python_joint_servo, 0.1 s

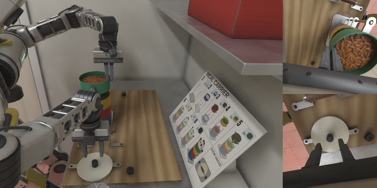R joints 94 79 -106 135 -98 81 -18, 300 -286 83, 0 0 -100, 96 -27 0, 42. L joints 109 4 -93 82 109 -91 154, 413 -55 245, 0 0 -100, -97 23 0, 5. Torso joints 386. Base. Camera 262 -791 599, 32 81 -50, 94 -35 4
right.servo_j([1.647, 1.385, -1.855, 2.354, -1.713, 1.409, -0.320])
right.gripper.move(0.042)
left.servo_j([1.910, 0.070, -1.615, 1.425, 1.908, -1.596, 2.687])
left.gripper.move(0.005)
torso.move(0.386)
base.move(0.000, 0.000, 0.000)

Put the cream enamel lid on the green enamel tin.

right.servo_j([1.610, 1.368, -1.908, 2.336, -1.777, 1.348, -0.309])
left.servo_j([1.882, 0.071, -1.631, 1.438, 1.890, -1.575, 2.693])
left.gripper.move(0.000)
torso.move(0.387)
